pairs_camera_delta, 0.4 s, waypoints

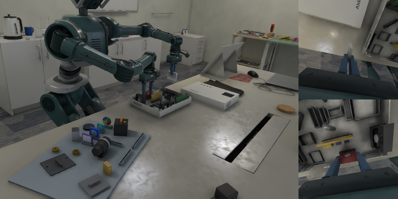R -12 -43 1425, -7 92 38, -66 25 -71, 49. L 152 -175 1587, -8 92 40, -64 26 -72, 7. Base. Camera 578, 7 -92 -40

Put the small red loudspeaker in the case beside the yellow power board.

R: position x=+0 y=+10 z=+4 rotation rx=+0.4 ry=+0.4 rz=+0.4 grip=-3 | L: position x=+0 y=+0 z=+0 rotation rx=+0.2 ry=+0.0 rz=+0.0 grip=-2 | base forward=+0 left=+0 turn_left=+0.0
